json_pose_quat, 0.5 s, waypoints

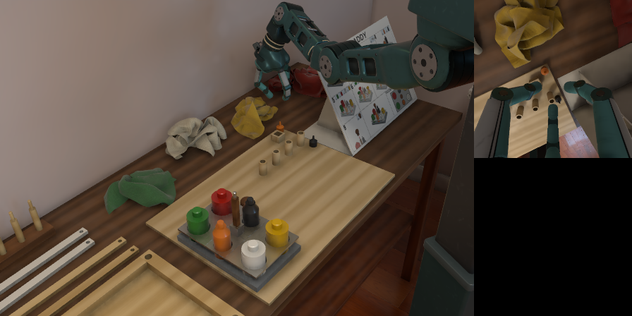R 683 27 150, -1 -21 -98, -44 -88 19, 43, tips 0 -30 153, 26 15 152, -26 15 152. Base. Camera -532 614 887, 76 -28 -59, -37 -93 -5
{"arm": {"position": [0.683, 0.027, 0.150], "rotation": [0.105, 0.969, -0.225, 0.017], "gripper": 0.043, "thumb": [0.000, -0.030, 0.153], "index": [0.026, 0.015, 0.152], "middle": [-0.026, 0.015, 0.152]}, "base": [0.000, 0.000, 0.000]}

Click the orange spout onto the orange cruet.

{"arm": {"position": [0.683, 0.027, 0.066], "rotation": [0.104, 0.969, -0.225, 0.017], "thumb": [0.000, -0.030, 0.152]}}
